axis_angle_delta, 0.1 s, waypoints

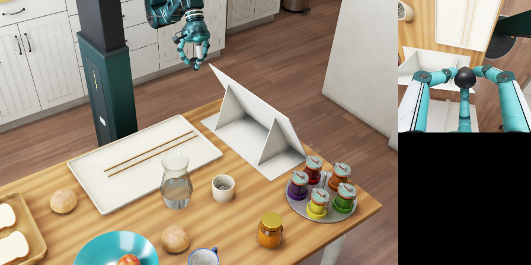R 40 -394 335, 0 0 -100, 37 93 0, 33, tips 0 -24 151, 22 13 151, -21 12 152. Base. Camera -775 -1464 1155, 47 60 -65, 79 -61 0

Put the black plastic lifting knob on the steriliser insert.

position: -0.1 0.1 0.0; rotation: -0.24 -0.07 -0.97 0.8; gripper: 1.9; thumb: 0.0 2.6 -1.4; index: -3.3 -1.9 -2.2; middle: 3.4 -1.8 -2.4
base: 9.1 0.2 2.5
